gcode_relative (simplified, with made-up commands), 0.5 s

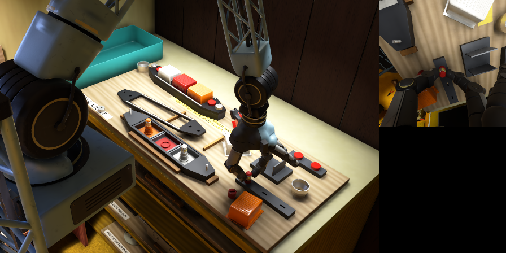R 531 -174 68, 6 -3 -100, 88 -46 7, 12, tips 0 -20 176, 30 125 157, 0 16 179, -30 125 157. Base. Camera -221 -559 827, 63 50 -60, 64 -76 4

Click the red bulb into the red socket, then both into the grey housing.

G91 G1 X-4.7 Y0.6 Z19.5 A0.0 B0.0 C4.5 S0.0
M100 (thumb) 0.0 27.0 -14.7
M100 (index) 0.0 -14.3 11.2
M100 (middle) 0.0 -36.0 -23.7
M100 (ring) 0.0 -14.3 11.3
